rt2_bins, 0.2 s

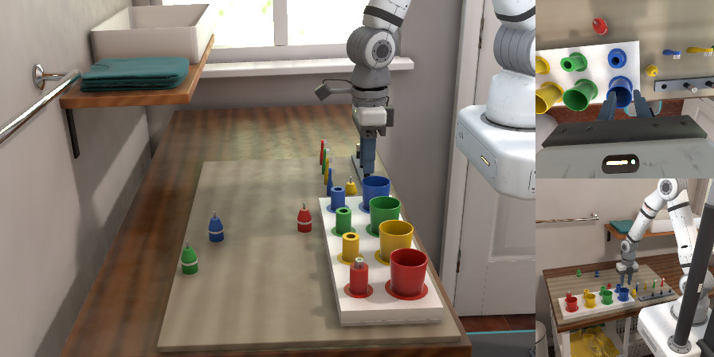R 416 149 129, 1 1 -100, -1 -100 -1, 31. Base. Camera 606 1225 570, 0 -92 -40, -100 1 -4

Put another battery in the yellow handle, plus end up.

0 120 90 127 128 128 128 184 128 128 128
